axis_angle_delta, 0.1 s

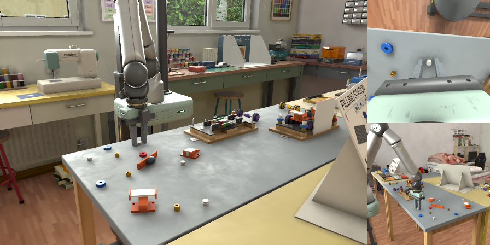R 371 -217 14, 0 0 -100, -17 98 1, 28. Camera 1189 -623 373, -77 56 -31, 58 81 0

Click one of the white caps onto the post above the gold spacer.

position: 0.0 0.0 0.0; rotation: -0.57 -0.82 0.00 0.5; gripper: 0.0
